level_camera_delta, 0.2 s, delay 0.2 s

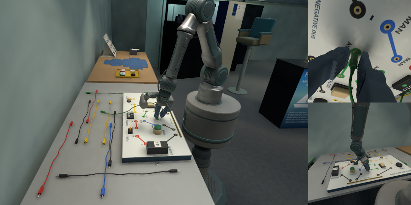R 57 567 992, -16 94 31, -95 -5 -32, 18. Base. Camera 629, 3 44 90, 100 -7 0

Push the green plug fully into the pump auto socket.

R500477510492500492500 B500500500
